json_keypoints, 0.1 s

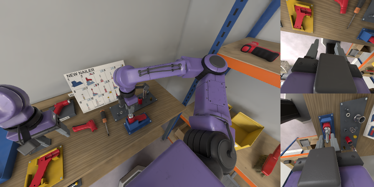R 385 -163 203, 0 1 -100, 100 -5 0, 24. L 399 142 252, 2 1 -100, -6 -100 -1, 56. Base. Head -34 46. Camera 116 -46 621, 57 -39 -72, -57 -82 0
{"right": {"points": [385.1, -163.4, 323.2, 363.6, -161.6, 203.2, 407.2, -163.6, 203.3]}, "left": {"points": [396.8, 141.1, 371.7, 396.9, 104.6, 251.3, 401.0, 180.0, 252.2]}, "base": [0.0, 0.0, 0.000], "head": [-0.601, 0.803]}

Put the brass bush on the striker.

{"right": {"points": [385.3, -163.4, 330.6, 363.7, -161.6, 210.6, 407.3, -163.6, 210.6]}, "left": {"points": [396.9, 141.2, 371.7, 397.0, 104.7, 251.3, 401.1, 180.2, 252.1]}, "head": [-0.599, 0.802]}
